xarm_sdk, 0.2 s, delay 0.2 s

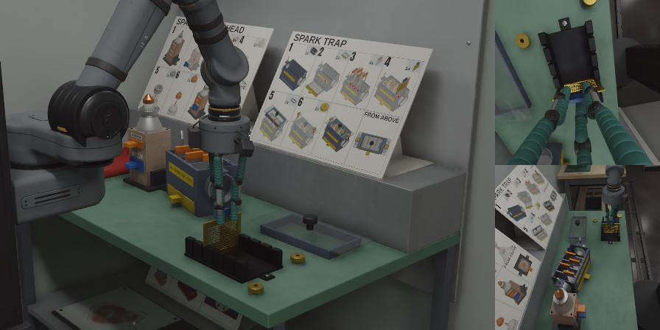R 374 -152 95, -1 0 -100, -87 -49 1, 25. Camera -563 -1228 625, 65 70 -29, 73 -68 1
arm.set_servo_cartesian([373.8, -151.7, 94.8, 179.7, 0.2, -60.6])
arm.set_gripper_position(168)

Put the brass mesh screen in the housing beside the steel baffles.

arm.set_servo_cartesian([374.0, -151.9, 94.7, 179.8, 0.1, -60.6])
arm.set_gripper_position(2)
